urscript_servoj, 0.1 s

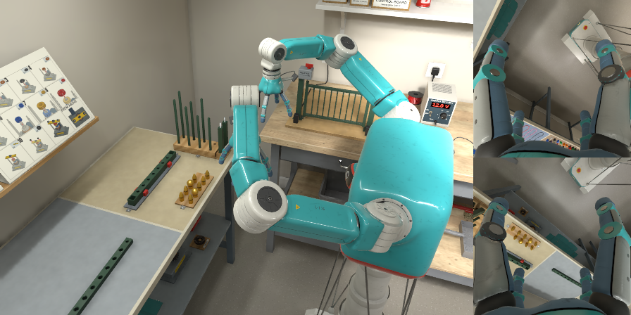R joints 119 47 -85 79 -58 99 147, 467 -134 438, 0 0 -100, 0 100 0, 126, tips 0 -73 123, 72 0 123, 0 72 123, -72 0 123. L joints 102 59 -58 95 -66 113 -24, 417 210 445, 0 0 -100, 0 -100 0, 126, tips 0 73 123, 73 0 123, 0 -73 123, -73 0 123. Torso joints 517. Base. Camera 74 1034 1132, 33 -74 -59, -92 -40 -1
servoj([2.0779, 0.8258, -1.4842, 1.3735, -1.0116, 1.7237, 2.5680]) # right
rq_move(0) # right
set_thumb([0.000, -0.073, 0.123]) # right
set_index([0.072, 0.000, 0.123]) # right
set_middle([0.000, 0.072, 0.123]) # right
set_ring([-0.072, 0.000, 0.123]) # right
servoj([1.7800, 1.0304, -1.0041, 1.6621, -1.1499, 1.9723, -0.4189]) # left
rq_move(0) # left
set_thumb([0.000, 0.073, 0.123]) # left
set_index([0.073, 0.000, 0.123]) # left
set_middle([0.000, -0.073, 0.123]) # left
set_ring([-0.073, 0.000, 0.123]) # left
set_torso([0.517])
set_base([0.000, 0.000, 0.0000])

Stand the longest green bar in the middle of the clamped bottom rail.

servoj([2.0791, 0.8302, -1.4833, 1.3804, -1.0110, 1.7226, 2.5710]) # right
servoj([1.7816, 1.0309, -1.0033, 1.6662, -1.1482, 1.9721, -0.4146]) # left
set_base([0.009, 0.001, -0.0136])
